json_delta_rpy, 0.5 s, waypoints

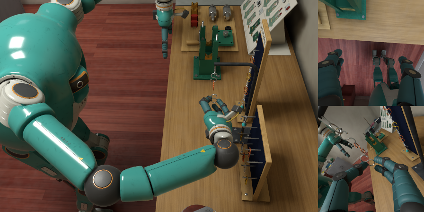R 597 -101 223, -5 97 -25, 77 -12 -62, 14, tips 0 -16 145, 12 15 147, -12 16 147. L 434 200 229, 0 0 -100, 0 -100 0, 126, tips 0 75 145, 12 -74 147, -12 -74 147. Base. Camera 514 -759 940, -9 66 -74, 100 7 -6

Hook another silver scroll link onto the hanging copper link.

{"right": {"position": {"x": -9.7, "y": 12.1, "z": 1.3}, "rotation": {"roll": 0.6, "pitch": 0.5, "yaw": -0.7}, "grip": 0.10, "thumb": {"thumb_x": 0.0, "thumb_y": 0.9, "thumb_z": -0.4}, "index": {"index_x": 0.0, "index_y": -1.2, "index_z": 0.2}, "middle": {"middle_x": 0.0, "middle_y": -0.6, "middle_z": -0.1}}, "left": {"position": {"x": 0.0, "y": 0.1, "z": 0.0}}, "base": {"forward": 0.2, "left": -0.1, "turn_left": 0.0}}
